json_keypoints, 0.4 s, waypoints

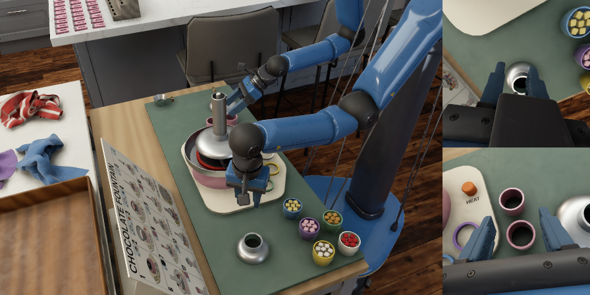R 439 -227 88, 76 -13 -64, -17 -99 0, 63. L 580 252 139, -10 -12 -99, -77 63 0, 33. Base. Camera 845 814 835, -25 -72 -64, -93 36 -3
{"right": {"points": [348.2, -211.7, 164.8, 446.3, -186.2, 88.4, 432.0, -268.2, 88.0]}, "left": {"points": [591.8, 265.7, 257.4, 559.6, 268.5, 138.8, 600.8, 234.8, 138.7]}, "base": [0.0, 0.0, 0.000]}

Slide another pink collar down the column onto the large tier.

{"right": {"points": [347.0, -211.5, 114.4, 445.0, -186.4, 37.6, 430.5, -268.4, 37.5]}, "left": {"points": [592.1, 266.1, 257.2, 559.9, 268.8, 138.7, 601.0, 235.1, 138.6]}, "base": [0.0, -0.1, 0.000]}
